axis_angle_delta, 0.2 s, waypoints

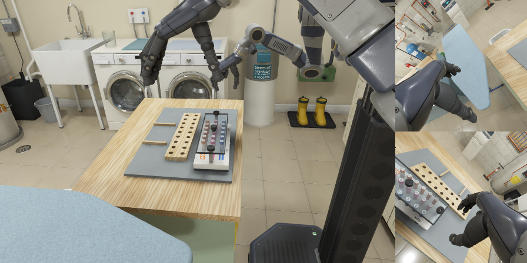R 382 -267 207, 0 0 -100, 98 18 0, 60, tips 15 9 124, 24 84 125, 6 84 125, -10 40 66, -22 39 60. L 420 361 471, 0 0 -100, -100 0 0, 96, tips 15 12 123, 21 -106 124, 4 -106 125, -13 -107 122, -28 -104 102. Base. Camera 321 816 627, 15 -85 -50, -99 -15 -5

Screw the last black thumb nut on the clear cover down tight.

right position: -0.2 -2.0 0.2; rotation: -0.61 0.73 -0.31 0.2; gripper: 6.0; middle: 0.0 0.1 0.0; ring: 0.0 0.0 0.0; little: 0.0 0.0 0.0
left position: 0.0 0.0 0.0; rotation: 0.72 -0.69 0.11 0.1
base: 0.0 0.0 0.0
